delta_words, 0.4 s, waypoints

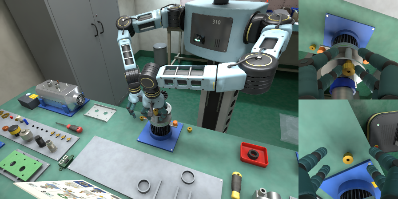R -104 637 720, 5 100 -7, 81 0 58, 70, tips 19 -44 131, 19 43 131, -19 43 131, -19 -43 131. L -11 503 542, 3 98 20, -99 0 16, 32, tips 18 24 131, 19 -24 131, -19 -16 130, -19 18 131. Base. Camera 693, -5 61 79, 100 8 0

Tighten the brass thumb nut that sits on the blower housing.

R right 1 tipaway 0 open 1t500500500i500500500m500501500r500500500 L left 6 away 1 cw 15 close 1t500501500i500500500m500521491r500478491 B500500500
